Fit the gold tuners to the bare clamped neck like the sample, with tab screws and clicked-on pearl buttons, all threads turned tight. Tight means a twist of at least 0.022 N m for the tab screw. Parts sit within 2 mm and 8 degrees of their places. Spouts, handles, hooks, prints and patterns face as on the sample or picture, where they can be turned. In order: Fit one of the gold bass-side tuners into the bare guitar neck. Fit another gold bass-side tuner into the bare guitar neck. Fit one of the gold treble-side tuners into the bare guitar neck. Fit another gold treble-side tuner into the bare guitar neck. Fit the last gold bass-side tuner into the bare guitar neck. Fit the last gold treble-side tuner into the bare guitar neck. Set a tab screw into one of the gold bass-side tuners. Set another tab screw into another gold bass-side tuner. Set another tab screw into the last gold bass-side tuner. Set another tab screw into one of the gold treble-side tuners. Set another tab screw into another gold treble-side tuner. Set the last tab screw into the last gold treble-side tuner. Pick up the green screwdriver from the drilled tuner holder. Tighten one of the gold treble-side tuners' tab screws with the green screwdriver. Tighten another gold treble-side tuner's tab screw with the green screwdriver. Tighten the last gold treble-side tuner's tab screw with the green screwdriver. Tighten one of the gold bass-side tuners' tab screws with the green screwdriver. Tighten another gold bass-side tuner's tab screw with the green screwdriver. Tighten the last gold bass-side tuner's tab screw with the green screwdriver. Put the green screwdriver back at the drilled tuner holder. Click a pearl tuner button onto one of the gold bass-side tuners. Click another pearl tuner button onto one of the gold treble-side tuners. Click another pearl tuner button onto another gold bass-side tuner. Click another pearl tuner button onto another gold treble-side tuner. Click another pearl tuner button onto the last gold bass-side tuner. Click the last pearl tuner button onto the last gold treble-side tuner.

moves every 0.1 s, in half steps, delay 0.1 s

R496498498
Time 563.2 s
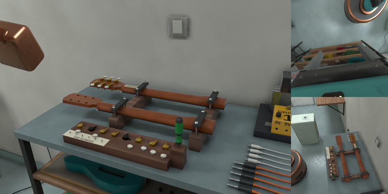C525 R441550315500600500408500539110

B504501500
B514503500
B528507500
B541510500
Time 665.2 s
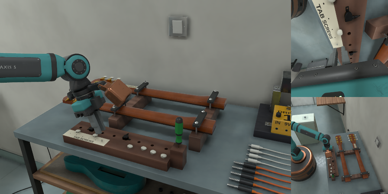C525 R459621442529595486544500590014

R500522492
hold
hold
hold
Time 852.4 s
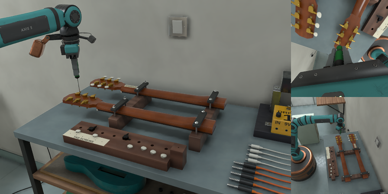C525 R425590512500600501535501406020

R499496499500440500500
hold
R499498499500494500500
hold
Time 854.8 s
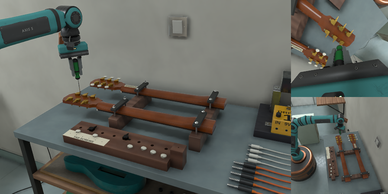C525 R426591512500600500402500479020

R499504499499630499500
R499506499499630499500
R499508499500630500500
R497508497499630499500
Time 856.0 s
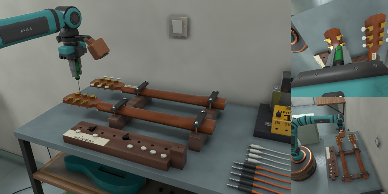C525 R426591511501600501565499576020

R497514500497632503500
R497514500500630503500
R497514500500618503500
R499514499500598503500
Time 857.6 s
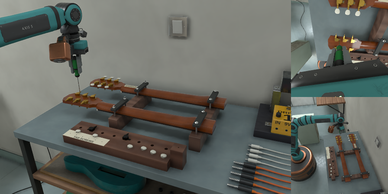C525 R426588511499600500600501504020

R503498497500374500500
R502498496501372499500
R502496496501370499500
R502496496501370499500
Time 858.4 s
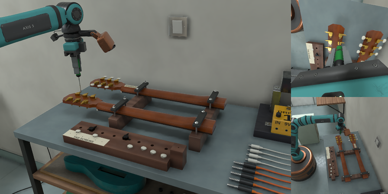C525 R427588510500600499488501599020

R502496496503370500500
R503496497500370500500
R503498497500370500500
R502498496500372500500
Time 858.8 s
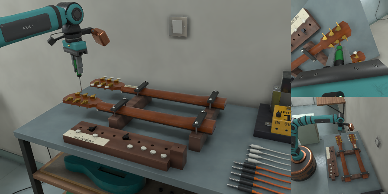C525 R428588510501600499418501557020

R502498496500372500500
R502496496500372500500
R503496497500370500500
R503496497501370501500
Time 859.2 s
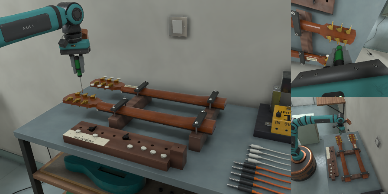C525 R429588510501600500402501478020

R503498497499370501500
R502498496499372501500
R502498496500372500500
R502496496500372500500
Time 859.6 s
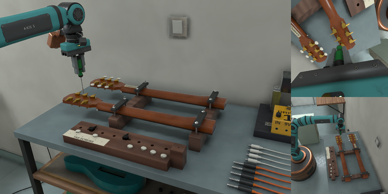C525 R430588509500600501450501413020

R502496496500370500500
R503498497499370499500
R504498496499378499500
R512492492499410499500
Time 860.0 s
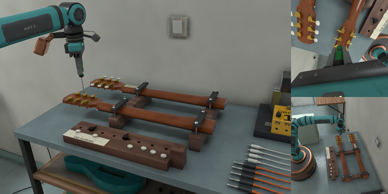C525 R431588509500600501530501405020

R517490489499446501500
R516496491499474501500
R510506493500486500500
hold
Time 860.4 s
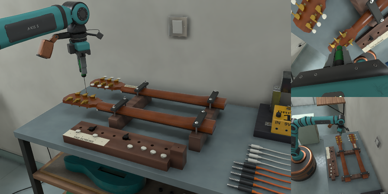C525 R434588507499600500553501415020

hold
hold
hold
R500500497
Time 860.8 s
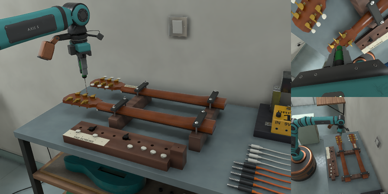C525 R434589507499600500554501416020

R503502494
R503506494
R500506497
R497504500
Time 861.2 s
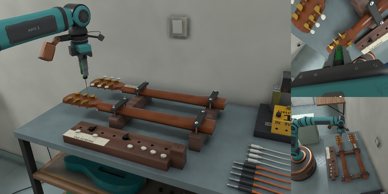C525 R435590507499600501554501416020

hold
hold
R497500500500532500500
R497500500500566500500
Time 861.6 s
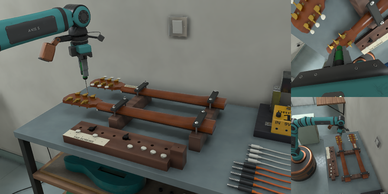C525 R435590507500600500550500413020

R496500501500598500500
R497500500500616500500
R497500500501626499500
R497500500501630499500
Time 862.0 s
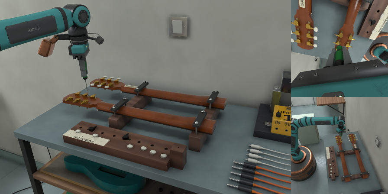C525 R435590507500600500483500401020

R497500500501630499500
R499500499503630500500
R499500499503630500500
R499500499501632499500
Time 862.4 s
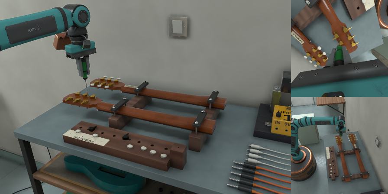C525 R435590507500600500416500446020

R497500500500632500500
R499500499499630499500
R499500499501630499500
R497500497500630497500
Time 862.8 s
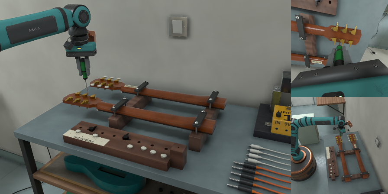C525 R435590507500600500403500526020

R497500497499630499500
R497500497499630499500
R499500499500630500500
R497500497499630499500
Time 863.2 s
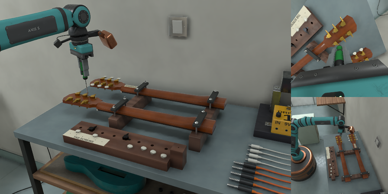C525 R435590507500600500454500589020

R496500498497630500500
R496500498497630500500
R496500498499630501500
R497500497500630500500
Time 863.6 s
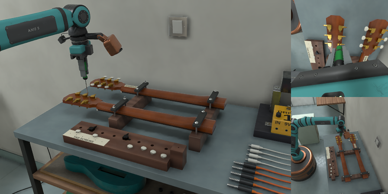C525 R435590507500600500535500594020

R496500498499630501500
R496500498499630501500
R497500500499628501500
R496500498499626501500
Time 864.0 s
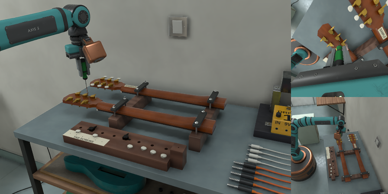C525 R435590507500600500593500537020

R497500500500614503500
R496500498500596503500
R496494498500560503500
R496488498500522500500
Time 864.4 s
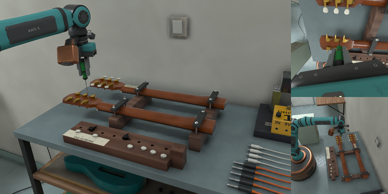C525 R435590507500600500597500475020

R497488500500474500500
R499490499500436500500
R499496499500404500500
R499496499500386500500
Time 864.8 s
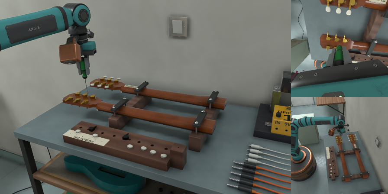C525 R435589507499600500600501507020

R497496500501376499500
R497496500501372499500
R497496500501370499500
R497498500500370500500
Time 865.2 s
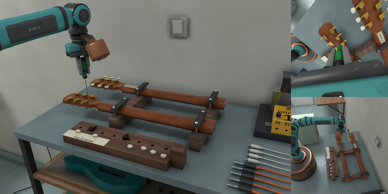C525 R435589507499600499563501577020

R497498500500372500500
R497498500501372499500
R497496497501372499500
R497496497501370499500
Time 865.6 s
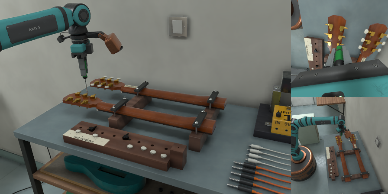C525 R435589507500600499486501599020

R497496500500370500500
R497496500500370500500
R497498500501372501500
R496498498501372501500
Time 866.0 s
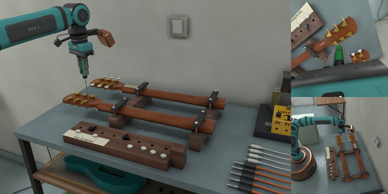C525 R434589507501600499417501556020

R496498498501372501500
R496496498500370500500
R497496500500370500500
R497496500500370500500
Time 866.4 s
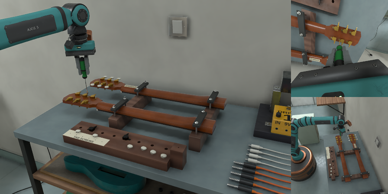C525 R434589507501600500403501476020

R497498500500372500500
R496498498499372501500
R497498497499372501500
R497498497499370501500
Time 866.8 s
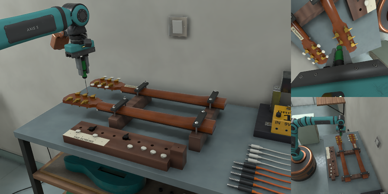C525 R434589507500600501452501412020

R499498499500370500500
R497496500500374500500
R497496500500386500500
R496496498499404499500
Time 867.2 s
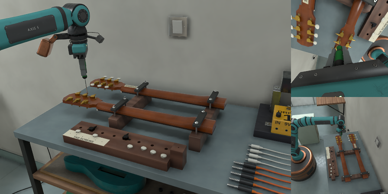C525 R434589507499600501530501405020

R497498497499440499500
hold
R499498499500494500500
R497496500
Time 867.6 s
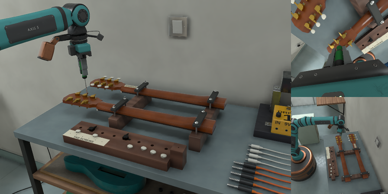C525 R434589507500600500554500416020

hold
hold
hold
R500498497
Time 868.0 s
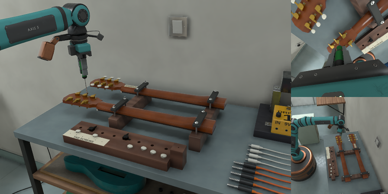C525 R434589507500600500554500416020

R502500496
R502504496
R500508497
hold
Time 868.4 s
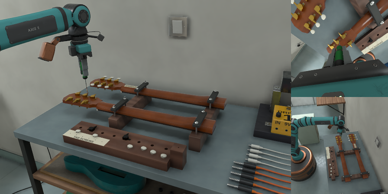C525 R435590507500600500554501416020

hold
hold
R497500500500532500500
R497500500500566500500
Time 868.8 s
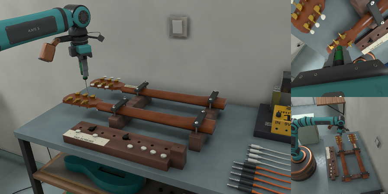C525 R435590507500600500550500413020

R497500500500598500500
R497500500500616500500
R497500500500626500500
R497500500501630499500
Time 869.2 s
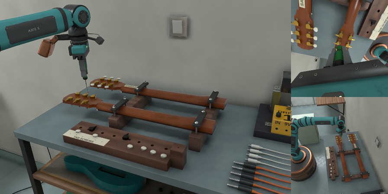C525 R435590507500600500483500401020

R497500500501630499500
R499502499503630500500
R499502499503630500500
R499502499501630499500
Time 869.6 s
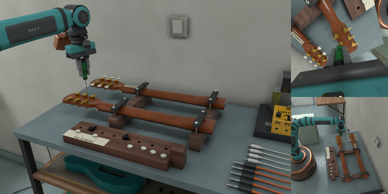C525 R435590507500600500416500446020

R497500500499630499500
R499500499499630499500
R499500499500630500500
R497500497501632499500
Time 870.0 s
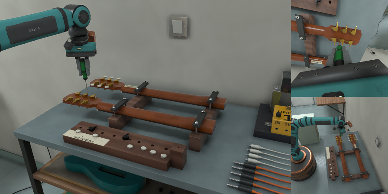C525 R435590507500600500403500526020

R497500497500632497500
R497500497499630499500
R499500499497630500500
R499502499499630501500
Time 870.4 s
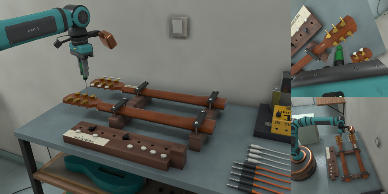C525 R435590507500600500454500589020

R496502498497630500500
R496502498499630499500
R496500498497630500500
R497500497499630501500
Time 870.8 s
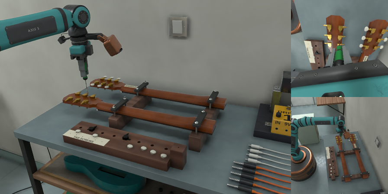C525 R435590507500600500535500594020

R497500497499630501500
R496500498499630501500
R496500498499630501500
R497500500499628501500
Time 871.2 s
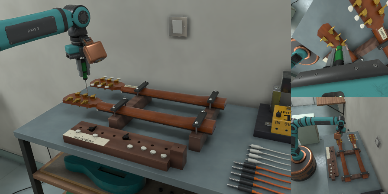C525 R435590507500600500593500537020

R497500500499616501500
R497500500500596503500
R496494498501560501500
R496488498501524501500
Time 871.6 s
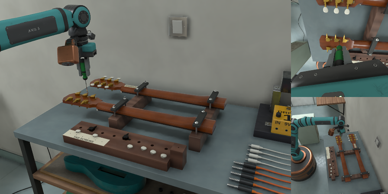C525 R435590507500600500597500476020

R496488498500476500500
R499492499500438500500
R499496499500404500500
R499496499500384500500
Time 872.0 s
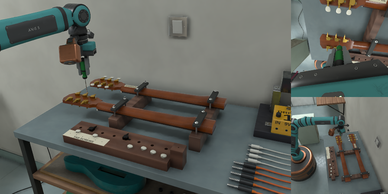C525 R435589507499600500600501507020

R497496500501374499500
R497496500501372499500
R497496500501372499500
R499496499501372499500
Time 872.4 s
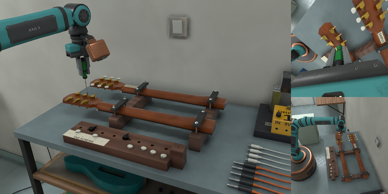C525 R435589507499600499563501577020

R497498500501370499500
R497498500501370499500
R497496500501370499500
R497496500500372500500
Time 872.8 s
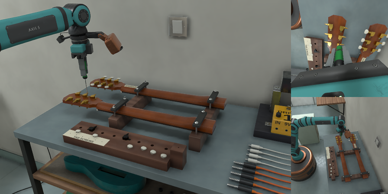C525 R435589507500600499485501599020

R496496498500372500500
R496498498500372500500
R496498498501370499500
R497496500501370501500
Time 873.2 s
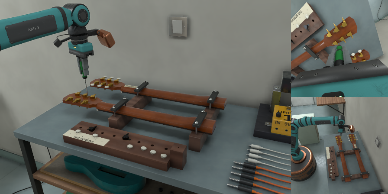C525 R434589507501600499417501556020

R497496500501370501500
R499498499500372500500
R497498497500372500500
R496496498500372500500
